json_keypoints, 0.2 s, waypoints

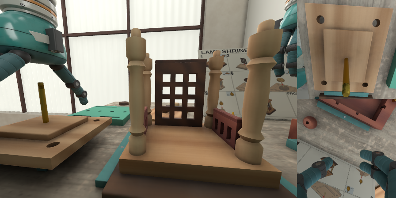R 399 -404 151, 0 0 -100, -22 98 0, 45, tips 0 -32 145, 12 30 146, -12 30 146. L 385 140 66, 0 0 -100, 97 -25 0, 126, tips 0 94 133, 12 -93 135, -12 -92 135. Base. Camera 183 -13 117, 98 -14 -14, -14 -99 0
{"right": {"points": [399.6, -404.4, 271.4, 406.6, -435.7, 151.3, 392.3, -372.7, 151.5], "thumb": [0.0, -31.6, 145.3], "index": [11.5, 30.1, 146.4], "middle": [-11.5, 30.1, 146.4]}, "left": {"points": [384.6, 139.4, 186.3, 455.2, 121.5, 66.3, 313.8, 158.2, 66.4], "thumb": [0.0, 94.3, 132.7], "index": [11.5, -92.7, 135.0], "middle": [-11.5, -91.9, 135.3]}, "base": [0.0, 0.0, 0.000]}

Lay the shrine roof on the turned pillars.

{"right": {"points": [399.7, -404.3, 271.4, 406.7, -435.9, 151.3, 392.3, -372.3, 151.4], "thumb": [0.0, -31.9, 145.4], "index": [11.5, 30.4, 146.4], "middle": [-11.5, 30.4, 146.4]}, "left": {"points": [384.9, 139.8, 162.4, 455.6, 121.6, 42.4, 314.2, 158.3, 42.4], "thumb": [0.0, 84.4, 139.4], "index": [11.5, -84.1, 140.8], "middle": [-11.5, -84.1, 141.2]}}
